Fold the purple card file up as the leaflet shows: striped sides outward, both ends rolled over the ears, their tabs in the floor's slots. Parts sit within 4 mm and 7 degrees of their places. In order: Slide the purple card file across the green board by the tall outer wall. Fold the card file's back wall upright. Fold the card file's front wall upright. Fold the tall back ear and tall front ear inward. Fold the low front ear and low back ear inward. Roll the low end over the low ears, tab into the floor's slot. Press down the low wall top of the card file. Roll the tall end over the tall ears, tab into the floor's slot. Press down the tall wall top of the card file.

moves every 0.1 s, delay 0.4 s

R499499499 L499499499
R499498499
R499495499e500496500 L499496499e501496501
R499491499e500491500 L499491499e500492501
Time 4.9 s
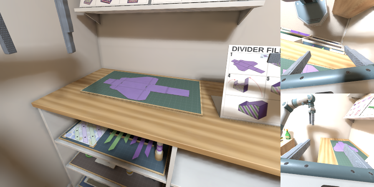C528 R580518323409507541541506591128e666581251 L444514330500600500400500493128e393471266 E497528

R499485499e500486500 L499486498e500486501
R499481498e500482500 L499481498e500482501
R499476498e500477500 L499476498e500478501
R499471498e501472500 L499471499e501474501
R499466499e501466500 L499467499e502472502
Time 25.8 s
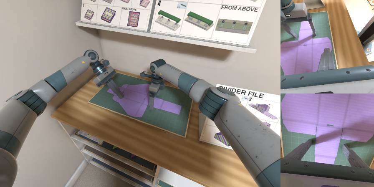C543 R525658399500600500539500592118e569582326 L476633384557576470461493408000e396591330 E510543

hold
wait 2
R500503498
R500501498500500500460
R500501498500500500460
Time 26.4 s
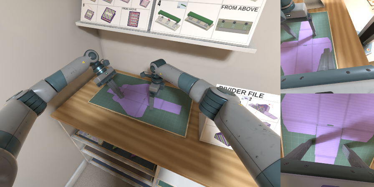C543 R525658399500600500539500592118e569582326 L477633384557576470461493408000e396591330 E510543

R500501498500500500467
R500501499
R500500498
R500495494 L500498495
R498489490501500501500 L498497491
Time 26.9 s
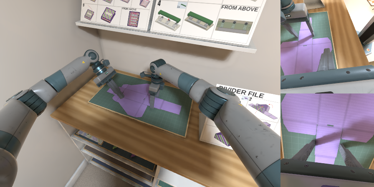C543 R525658398500600499539501592087e569581326 L477633384557576470461493408000e396591330 E510543

R497485486501500503500 L497497486
R497483483502500504500 L496498483
R496488481502500506500 L496501481
R495494479503500507500 L497504482
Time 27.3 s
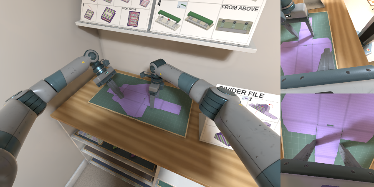C543 R525658398500600500539500592087e569581325 L476633383557576470461493408000e396590330 E510543

R494498477502499507500 L499507484499500501500
R494498476 L501508486
R493497474 L505507488498500501500
R493496472500500502500e513511493 L507507490497499501500
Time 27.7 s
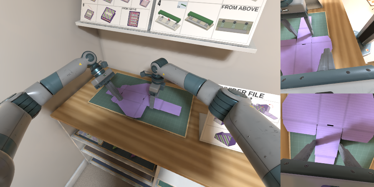C543 R523653393496600503539499592087e578582324 L475633378557576470461493408000e392591327 E510543

R492496469500500501500 L510508492496499501500
R492496468 L513508495495500501500
R492496467 L516508498495500502500
R491497465 L518507500495500502500
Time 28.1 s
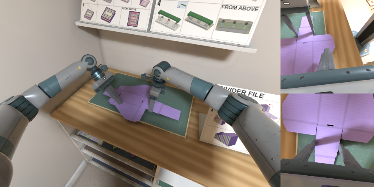C543 R521653386491600504538500592087e586585322 L475636374557576469462491408000e389593325 E510543

R490497463 L521507502494499502500
R489497461 L523507504493499502500
R489497459 L526507506493499502500
R489497458 L527507508492500503500
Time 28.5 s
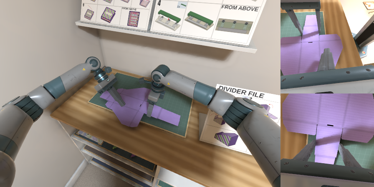C543 R519652376491599505538499592087e591588320 L479639373556575465462486409000e392594326 E510543

R488497456499499500500 L529507510492500503500
R487498453 L531507511491499503500
R486498451 L533506513491499504500
R486499450 L534506514491499504500
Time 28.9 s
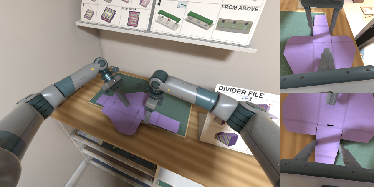C543 R515651364491599505538499592087e594591318 L486641375555573460463478410000e401595330 E510543

R486498448 L536506515491499504500
R486499449 L536506515491499504500
R490499462 L527503510493499503500
R495499478 L516501505
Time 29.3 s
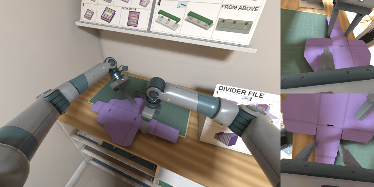C543 R511651350491599504538499593087e595594316 L496644379553570452464467412000e415595336 E510543

R498499491
hold
hold
hold
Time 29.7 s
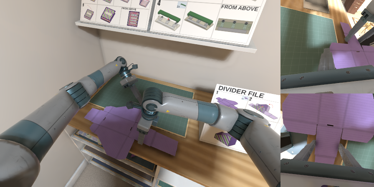C543 R507651335491599504538499593087e594597314 L506646384551567446466457416000e435591342 E510543

L499511496
L497522493
R500499499 L494525488
L493517484
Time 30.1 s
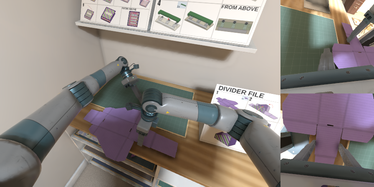C543 R506651334491599504538500593087e594598314 L507646385550567446467457416000e439590343 E510543

L493505484
R500499500 L495493487
R503499506 L500481496
R508499516 L505471506501501499500
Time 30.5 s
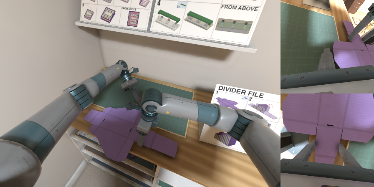C543 R506651334491599504538500593087e594598314 L505652383550567446467457416000e438592342 E510543

R515499531 L512460519503501498500
R521499544e508492501 L517453527507502497500
R524499553501502500500 L517448528512501495500
R526500555501503499500 L515449523516502493500
